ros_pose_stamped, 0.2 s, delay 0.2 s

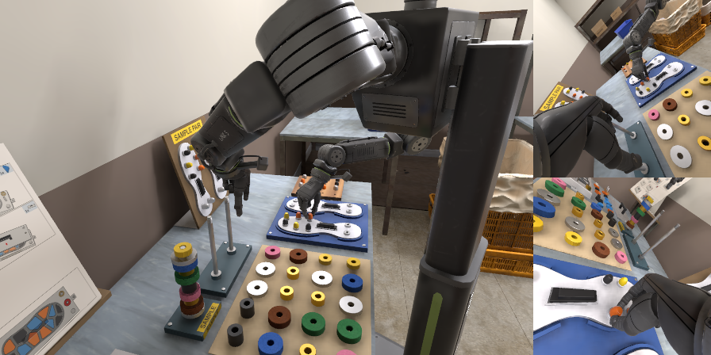R 298 17 46, 0 0 -100, 26 96 0, 5, tips 13 27 104, 13 52 105, 6 38 53, -9 36 48, -19 35 43. L 263 342 238, 0 0 -100, -54 84 0, 38, tips 13 -5 104, 12 -73 105, 5 -36 63, -9 -33 55, -18 -33 50. Base. Camera -195 779 572, 61 -69 -40, -76 -65 -3
right_pose: {position: {x: 0.2981, y: 0.0171, z: 0.0463}, orientation: {x: 0.133, y: 0.991, z: -0.001, w: 0.001}}
right_gripper: {position: 0.0050}
right_thumb: {thumb_x: 0.0131, thumb_y: 0.0271, thumb_z: 0.1044}
right_index: {index_x: 0.0129, index_y: 0.0517, index_z: 0.1051}
right_middle: {middle_x: 0.0057, middle_y: 0.0378, middle_z: 0.0533}
right_ring: {ring_x: -0.0089, ring_y: 0.0355, ring_z: 0.0478}
right_little: {little_x: -0.0187, little_y: 0.0350, little_z: 0.0434}
left_pose: {position: {x: 0.2633, y: 0.3419, z: 0.2376}, orientation: {x: 0.280, y: -0.960, z: 0.002, w: 0.001}}
left_gripper: {position: 0.0377}
left_thumb: {thumb_x: 0.0126, thumb_y: -0.0046, thumb_z: 0.1043}
left_index: {index_x: 0.0124, index_y: -0.0735, index_z: 0.1052}
left_middle: {middle_x: 0.0055, middle_y: -0.0362, middle_z: 0.0626}
left_ring: {ring_x: -0.0088, ring_y: -0.0334, ring_z: 0.0552}
left_little: {little_x: -0.0183, little_y: -0.0326, little_z: 0.0499}
base: {forward: 0.0000, left: 0.0000, turn_left: 0.000}

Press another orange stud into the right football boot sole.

right_pose: {position: {x: 0.2972, y: 0.0173, z: 0.0325}, orientation: {x: 0.133, y: 0.991, z: -0.001, w: 0.001}}
right_gripper: {position: 0.0000}
right_thumb: {thumb_x: 0.0150, thumb_y: 0.0460, thumb_z: 0.0972}
right_index: {index_x: 0.0160, index_y: 0.0334, index_z: 0.0979}
right_middle: {middle_x: 0.0057, middle_y: 0.0382, middle_z: 0.0526}
right_ring: {ring_x: -0.0087, ring_y: 0.0365, ring_z: 0.0470}
right_little: {little_x: -0.0185, little_y: 0.0350, little_z: 0.0433}
left_pose: {position: {x: 0.2629, y: 0.3417, z: 0.2378}, orientation: {x: 0.280, y: -0.960, z: 0.001, w: 0.001}}
left_gripper: {position: 0.0375}
left_thumb: {thumb_x: 0.0122, thumb_y: -0.0039, thumb_z: 0.1043}
left_index: {index_x: 0.0122, index_y: -0.0742, index_z: 0.1053}
left_middle: {middle_x: 0.0055, middle_y: -0.0362, middle_z: 0.0627}
left_ring: {ring_x: -0.0088, ring_y: -0.0334, ring_z: 0.0553}
left_little: {little_x: -0.0181, little_y: -0.0326, little_z: 0.0500}
